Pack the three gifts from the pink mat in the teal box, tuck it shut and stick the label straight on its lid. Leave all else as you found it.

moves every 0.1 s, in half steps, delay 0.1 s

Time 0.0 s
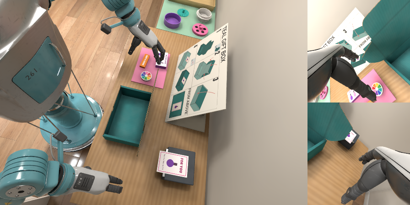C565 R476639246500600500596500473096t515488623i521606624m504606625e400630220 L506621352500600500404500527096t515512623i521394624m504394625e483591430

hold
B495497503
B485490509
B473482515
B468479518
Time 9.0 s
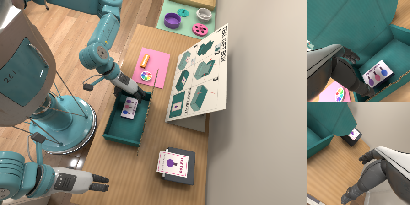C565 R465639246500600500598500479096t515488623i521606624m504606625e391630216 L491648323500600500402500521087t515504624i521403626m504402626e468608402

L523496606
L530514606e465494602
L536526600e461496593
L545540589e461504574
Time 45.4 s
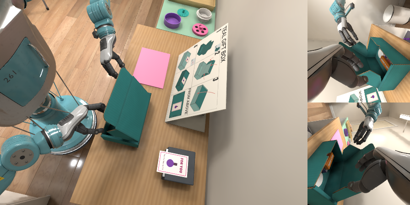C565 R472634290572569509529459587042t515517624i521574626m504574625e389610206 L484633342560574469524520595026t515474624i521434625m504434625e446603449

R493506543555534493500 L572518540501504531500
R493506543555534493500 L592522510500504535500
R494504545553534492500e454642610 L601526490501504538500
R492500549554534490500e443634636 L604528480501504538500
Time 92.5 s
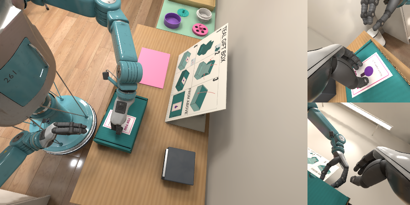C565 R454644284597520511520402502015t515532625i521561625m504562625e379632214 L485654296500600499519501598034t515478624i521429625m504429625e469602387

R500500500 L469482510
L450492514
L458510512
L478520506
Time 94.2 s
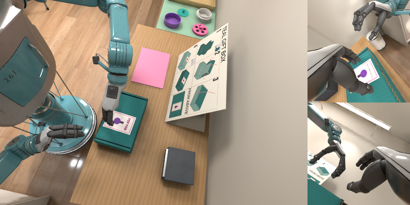C565 R452641281597519514519402502057t515511625i521583625m504583625e377628211 L478643306500600497516503599081t516501624i521405626m504404625e470597399

R493488484501496498500t500483499i500516500m500518500 L530464583490488501500e483490588
R493486484501496498500t500485498i500511499m500515500 L530464583490488501500i500495499e479488583
R493486484i500508499 L532464584492488502500e475492578
R495488485499498497500t500496499 L529468577492490502500e473496570
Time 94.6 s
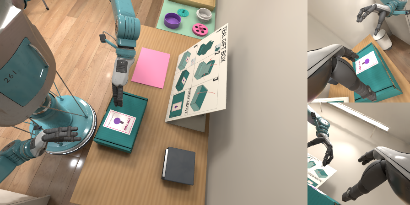C565 R451638277597518517518402503096t515490623i521602625m504605625e374623208 L485636323500599489506511599096t515512623i521394624m504394625e467595418

R496492491501498498500 L518480548495494501500
L507494516
R501500498
hold
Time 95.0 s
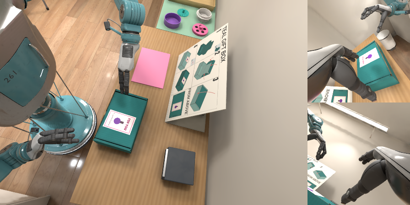C565 R450637276597517518517402503096t515488623i521606624m504606625e373621207 L488632332500599486503514599096t515512623i521394624m504394625e463595427

hold
hold
L500500500
hold
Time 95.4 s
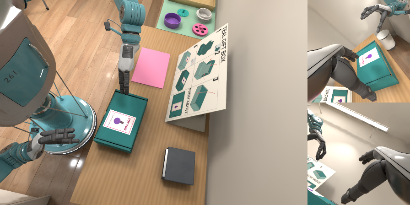C565 R450637276597517518517402503096t515488623i521606624m504606625e373621207 L488632332500599486503514599096t515512623i521394624m504394625e463595427

hold
hold
hold
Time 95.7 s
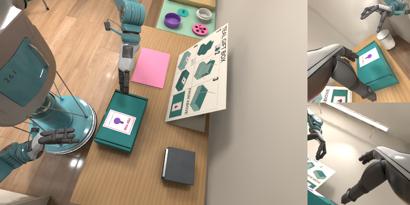C565 R450637276597517518517402503096t515488623i521606624m504606625e373621207 L488632332500599486503514599096t515512623i521394624m504394625e463595427

hold
hold
hold
hold
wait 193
done
